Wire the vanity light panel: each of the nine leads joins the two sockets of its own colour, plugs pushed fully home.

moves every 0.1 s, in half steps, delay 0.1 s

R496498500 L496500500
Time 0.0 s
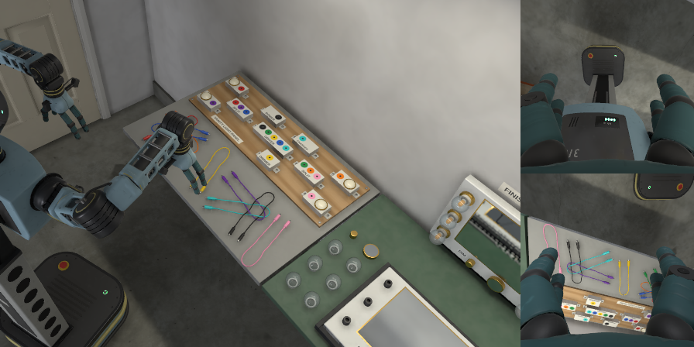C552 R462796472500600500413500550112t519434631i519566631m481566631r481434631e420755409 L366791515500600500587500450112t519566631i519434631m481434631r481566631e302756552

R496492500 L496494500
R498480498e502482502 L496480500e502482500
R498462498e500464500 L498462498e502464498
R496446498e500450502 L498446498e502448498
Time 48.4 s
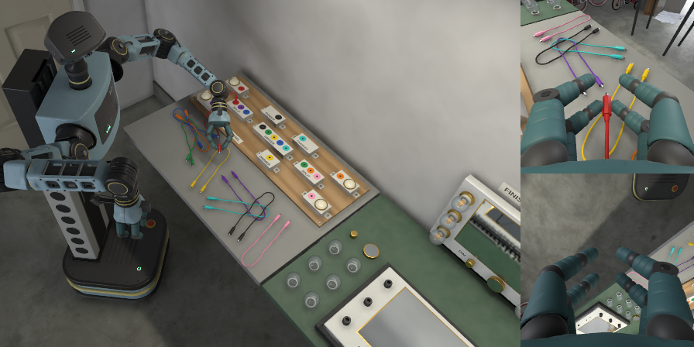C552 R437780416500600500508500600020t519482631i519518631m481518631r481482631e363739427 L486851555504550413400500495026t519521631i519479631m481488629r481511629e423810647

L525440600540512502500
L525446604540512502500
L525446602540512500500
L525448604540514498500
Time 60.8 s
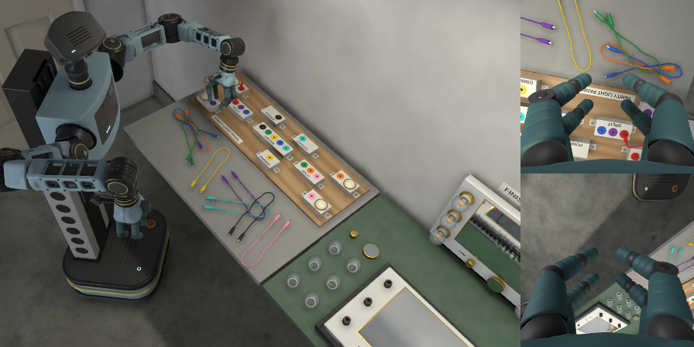C552 R437780416500600500508500600020t519482631i519518631m481518631r481482631e362739427 L482826582477593472422499562036t519526631i519474631m481474632r481526631e436791643

L463484380470484520500e522512476
L463486380468482520500
L465486382468480520500
L467486386468480518500
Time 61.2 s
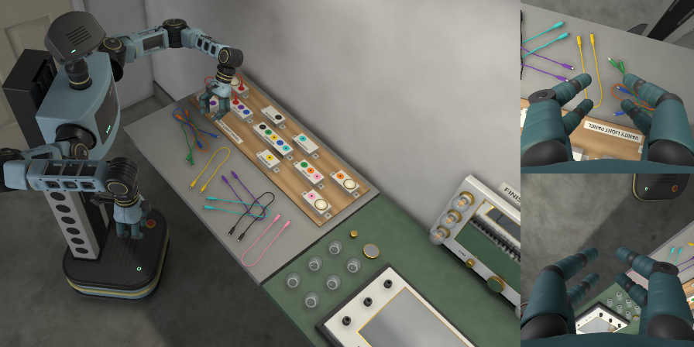C552 R437780416500600500508500600020t519482631i519518631m481518631r481482631e362739427 L476823564470585457417500556036t519526631i519474631m481474632r481526631e439792640

L469488400472482516500
L473490416476484512500
L479492440482488510500
L486494460488492506500
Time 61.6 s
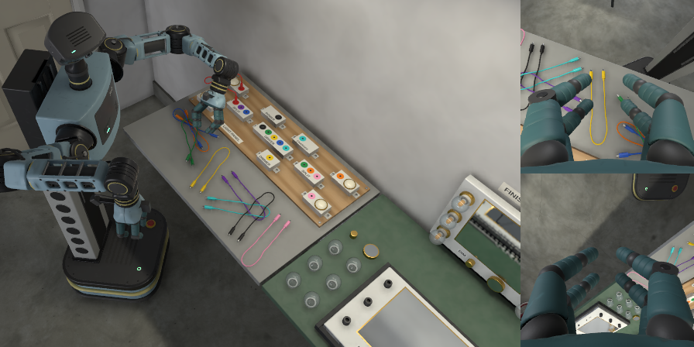C552 R437780416500600500508500600020t519482631i519518631m481518631r481482631e363739427 L471821546468574441412499547036t519526631i519474631m481474632r481526631e441796636

hold
hold
L498500498
L498500500498500500500
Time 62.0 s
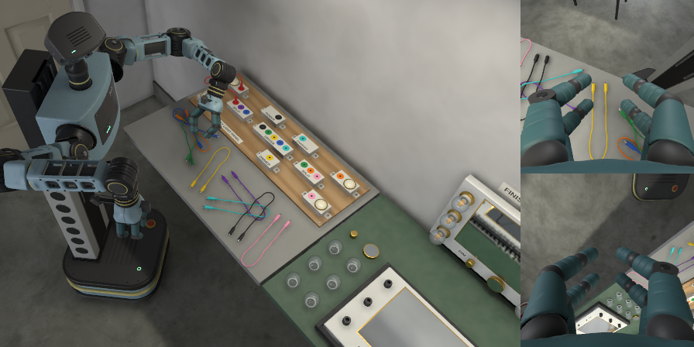C552 R437780416500600500508500600020t519482631i519518631m481518631r481482631e363739427 L470820541468570436410499544036t519526631i519474631m481474632r481526631e441797635

hold
hold
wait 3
L498500504
hold
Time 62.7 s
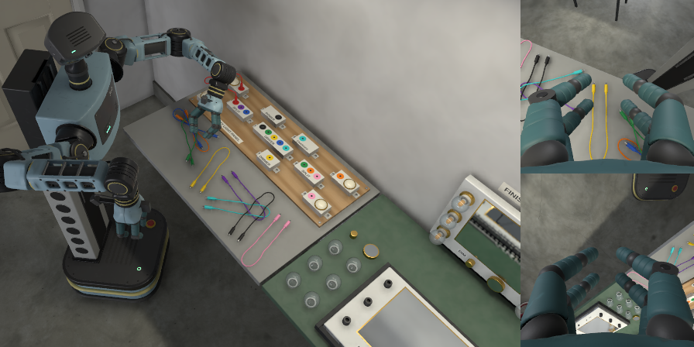C552 R437780416500600500508500600020t519482631i519518631m481518631r481482631e363739427 L470820540468569436410500544036t519526631i519474631m481474632r481526631e441798635

hold
hold
hold
B504495499
B512486497
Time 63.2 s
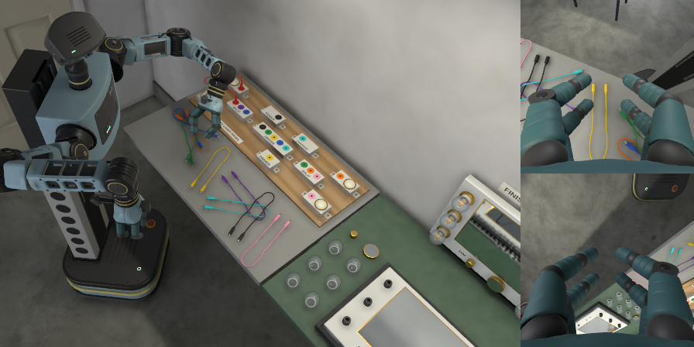C552 R437780416500600500508500600020t519482631i519518631m481518631r481482631e363739427 L470820541468569436410500544036t519526631i519474631m481474632r481526631e441798635

B521475495
B528466492
B534459491
B538454490
